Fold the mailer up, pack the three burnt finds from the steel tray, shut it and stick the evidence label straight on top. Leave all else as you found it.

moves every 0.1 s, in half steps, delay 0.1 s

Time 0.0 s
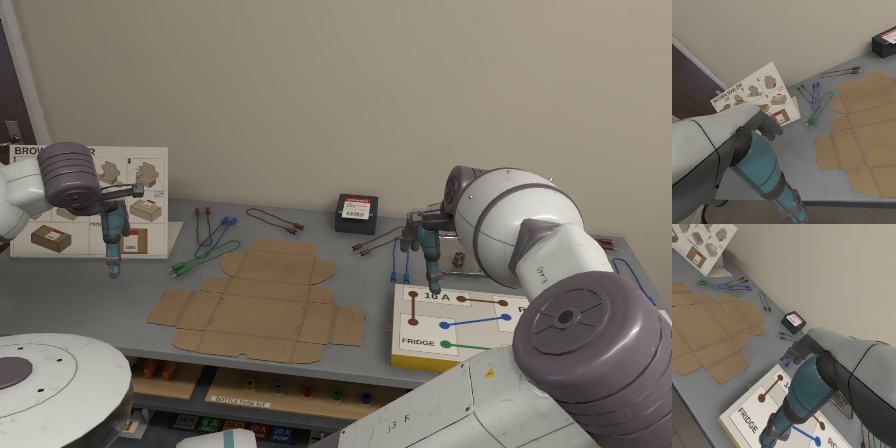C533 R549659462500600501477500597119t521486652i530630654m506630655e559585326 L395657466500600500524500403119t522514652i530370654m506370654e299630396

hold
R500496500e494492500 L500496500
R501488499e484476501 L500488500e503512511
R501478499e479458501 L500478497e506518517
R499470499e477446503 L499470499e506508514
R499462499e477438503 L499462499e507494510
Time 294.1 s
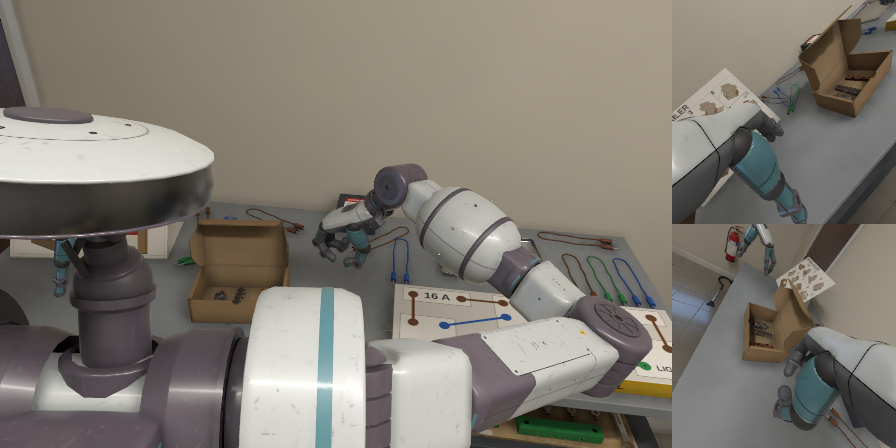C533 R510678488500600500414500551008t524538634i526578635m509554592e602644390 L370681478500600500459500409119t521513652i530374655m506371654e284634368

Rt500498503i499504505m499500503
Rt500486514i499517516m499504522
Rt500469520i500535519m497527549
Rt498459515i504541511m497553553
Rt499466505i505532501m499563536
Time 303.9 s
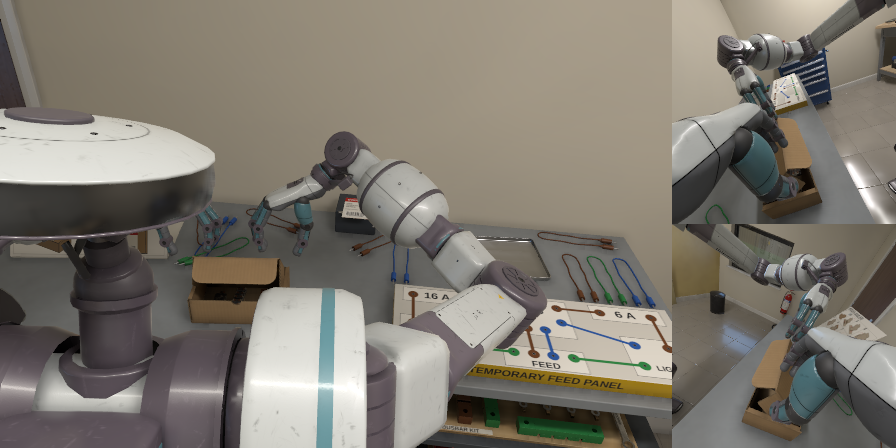C533 R475667495488597478401489506057t521519654i530596655m506596655e572647423 L426667487513597480401511489056t521480653i530404655m506404654e322650419

R469506613494508483500e405462575 L513502504496470510500
R466520605496508484500e404466565 L514502506496468510500
R469540582499504490500e418482548 L517500503496468510500
R472568554500502494500 L517502500496468510500
R476584535 L518504501497470511500
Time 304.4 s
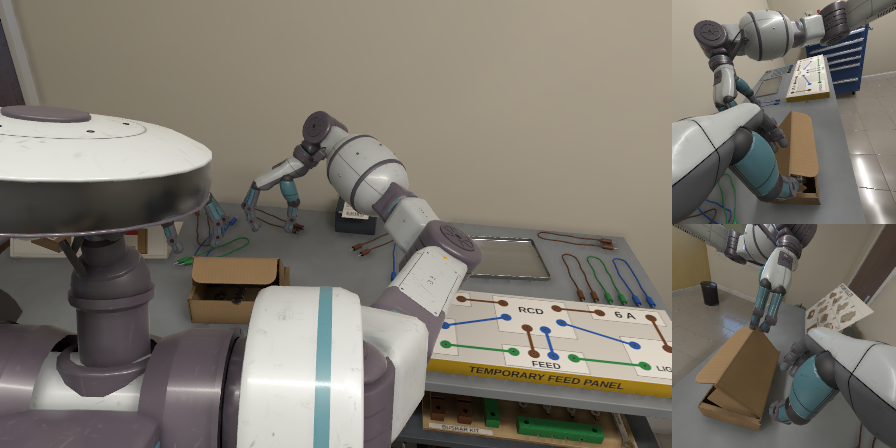C533 R468673518497596473401500510057t521519654i530596655m506596655e552640438 L429668488510597478407501464056t521480653i530404655m506404654e321647419

R476586527 L517500503499470510500
R477582517 L517502503499468510500e500482506
R479576504 L514504503496468510500e503482508
R483568494503500500500 L517500503496470510500
R484566490 L518502501497470511500
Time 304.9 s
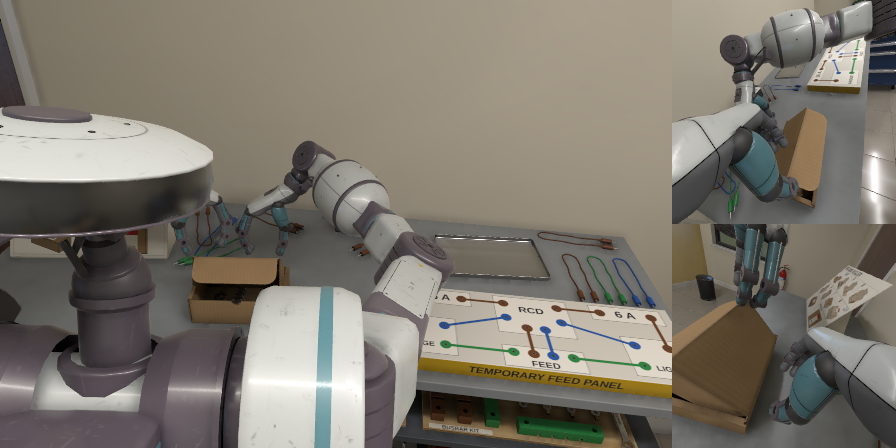C533 R462694522498596473401500511057t521519654i530596655m506596655e541648440 L433668489506597477422491438056t521480653i530404655m506404654e321643421

R490550490 L517504503497468511500
R494524494 L516502504497468511500
R499504499 L514502503496470510500
L516504501496470510500
L517504503496468513500
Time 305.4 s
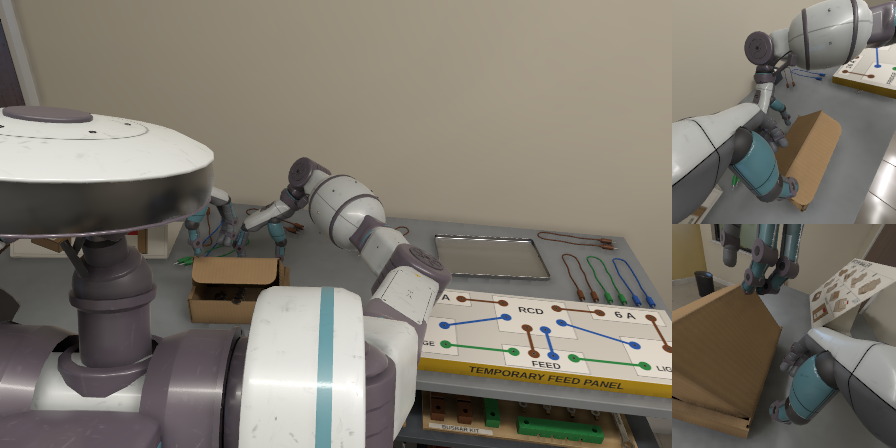C533 R460702521498596474401500511057t521519654i530596655m506596655e540653438 L438669490504597475447480418056t521480653i530404655m506404654e326641426

L517502503496468513500
L517502503497470511500
L516502504497470511500
L516502504496470513500e533484527
L516504504496470513500e533484527
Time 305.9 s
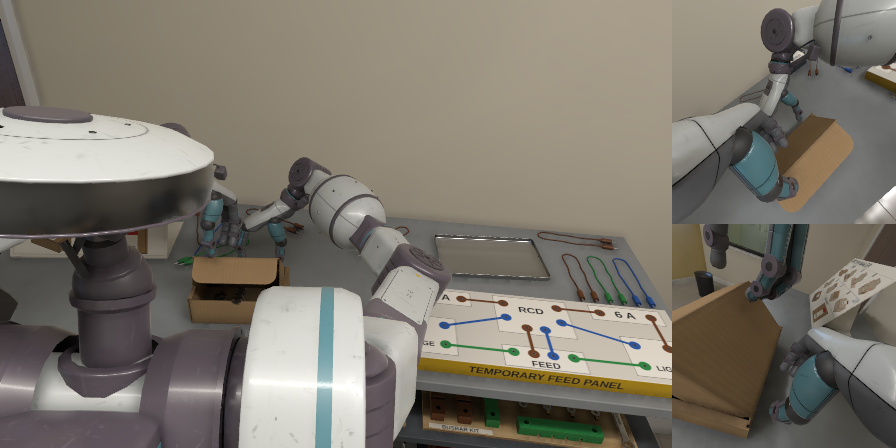C533 R460702521498596474401500511057t521519654i530596655m506596655e540653438 L442670490501596472473473408056t521480653i530404655m506404654e333639431

Re504494501 L517504503497470511500e537488525
L517502503496468510500
L513500501497476508500
hold
L501500501500498503500
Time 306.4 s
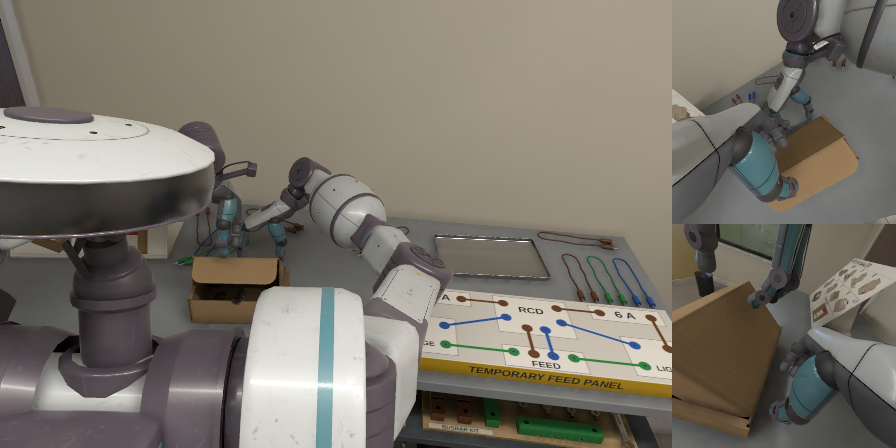C533 R460702521498596474401500511057t521519654i530596655m506596655e540652438 L446671491500595469499469405056t521480653i530404655m506404654e342636437

hold
hold
hold
R500504492 L501518490508500500500
R500506483 L501532479517500500500
R499508479 L501538476524500499500
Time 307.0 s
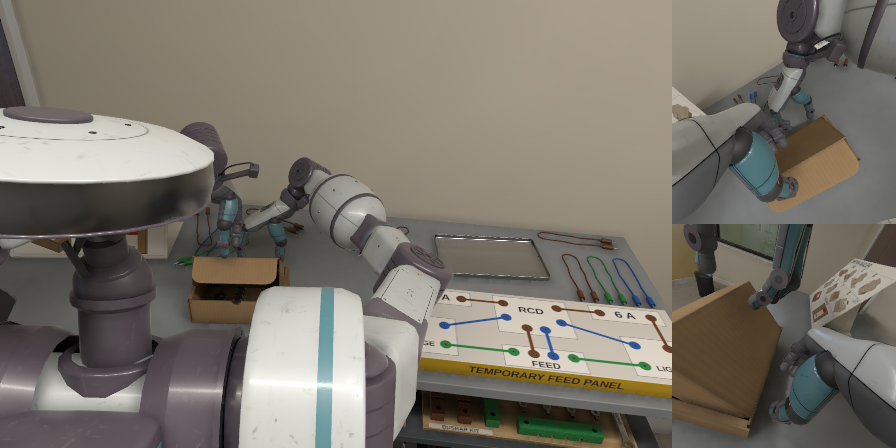C533 R460703520498597474401500511057t521519654i530596655m506596655e542653437 L446673490500596473500473404056t521480653i530404655m506404654e340638436

R499504482501500501500 L501530484528500500500
R500504489 L500524492531500500500
L501516496531500500500
L501514501525500500500e486508489
L499516507520500500500e489506492
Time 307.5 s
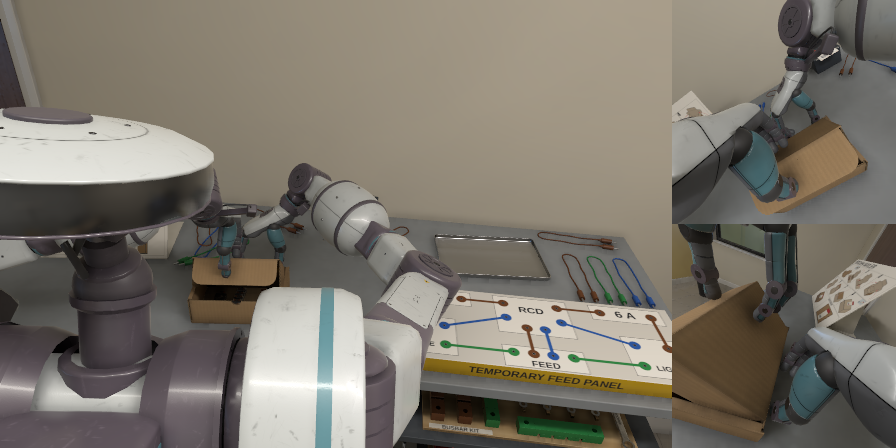C533 R460704516497597475401500511057t521519654i530596655m506596655e544655436 L446679488500600499499499400057t521481653i530404655m506404654e335643431

L500518511511500500500t501499500
L500520514
R501500501 L500522511497500500500t501498501
L501528504
L501528496508500500500t500496500
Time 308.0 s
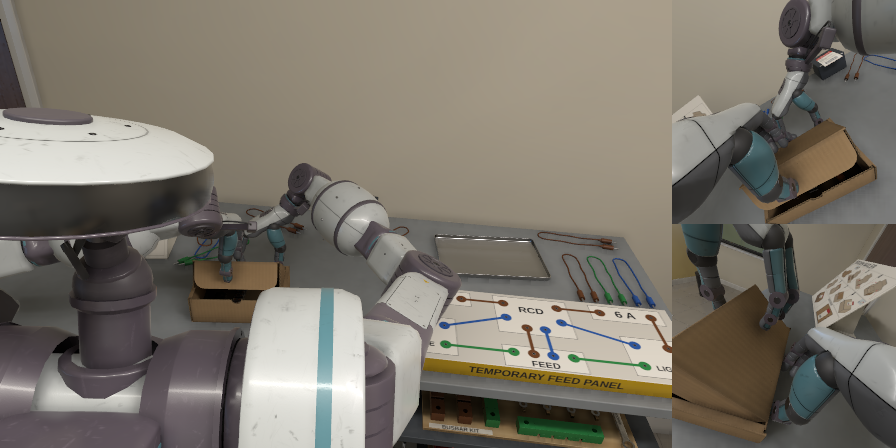C533 R460704517497597475401500511057t521519654i530596655m506596655e544655436 L446684491500600505499505400058t521483654i530404655m506404654e335645430

L499526487523500500500
L499524482528498500500
Ri500500499 L500524480524498499500t501496500e489522483
L501520482511500500500e492510489
Rt501501499 L500514483494500500500t501497500
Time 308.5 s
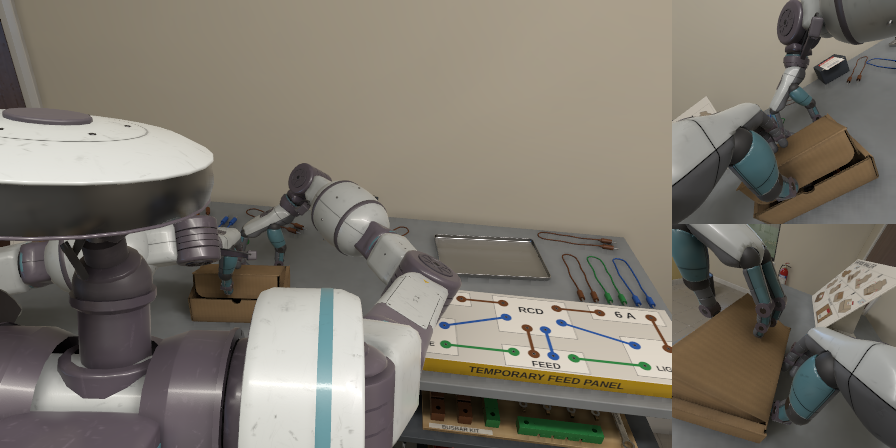C533 R460704517497597474401500511057t521519654i530596655m506596655e544655436 L446690488500598521500521402057t521480653i530404655m506403654e333650427

Ri501500500 L503504486480500500500
L504498487469500500500m500504500
L504496490465500499500t500500499
L503500492465500499500t500502500m500504500
L503510494466500500500m500504500e516490516
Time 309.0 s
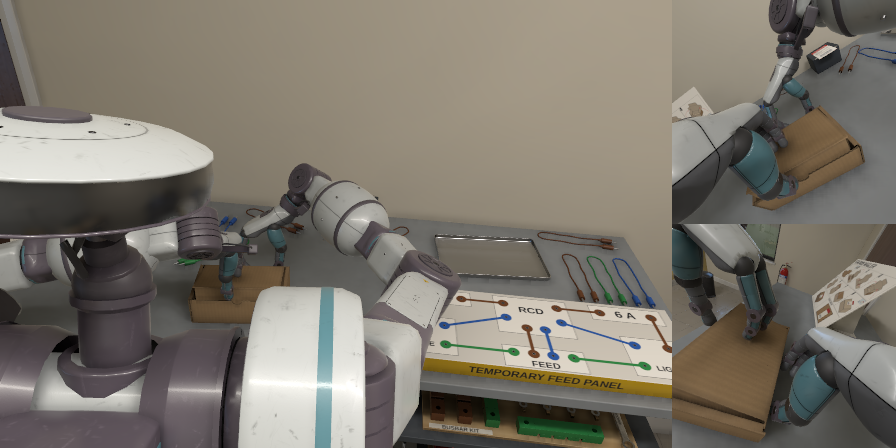C533 R460704517497597474401500511056t522520653i530596654m506596655e544655436 L447691483500600500500500400055t522478653i530404655m506403654e335649429

Rt500499501 L501516499469500500500e514492514
L500518500480500500500
Ri499500500 L500516500m500499500
Lm500498500
L500510497
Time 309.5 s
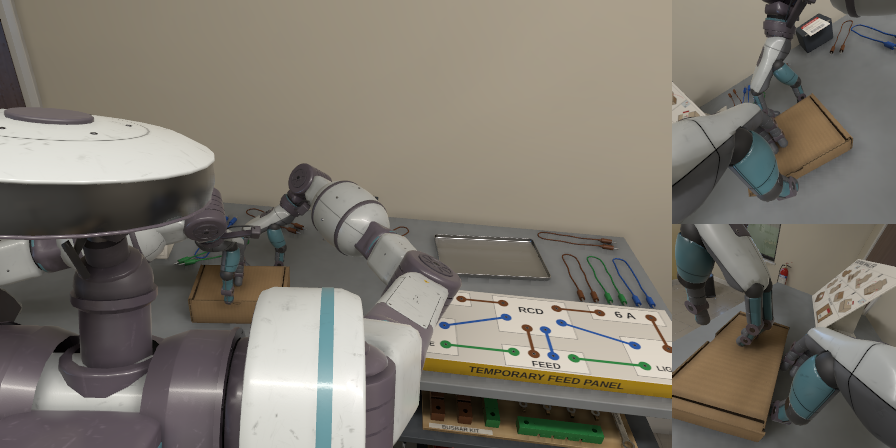C533 R460704517497597474401500511057t522519654i530596654m506596655e544655436 L447694482500599483500483401055t522480653i530404655m506406654e337648431

hold
hold
R500488514 L499496499
R503472525 L497482497
R509452525 L489466500
